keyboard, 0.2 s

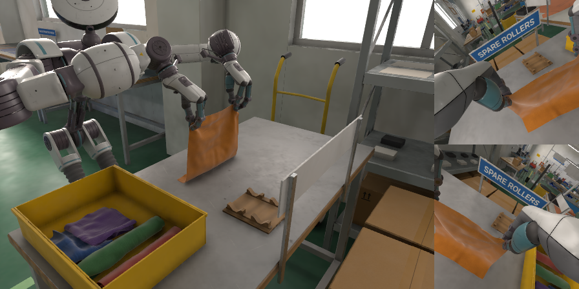R -74 376 978, 4 100 7, 82 1 -57, 0, tips 18 51 153, 29 62 155, 7 63 154. L 76 375 1170, -7 100 -6, -74 -1 67, 0, tips 21 -47 154, 30 -64 155, 6 -62 153. Base. Camera 1465, 0 42 91, 100 -1 0

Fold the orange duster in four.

R> d12 f14 s10 L> d12 f14 s9
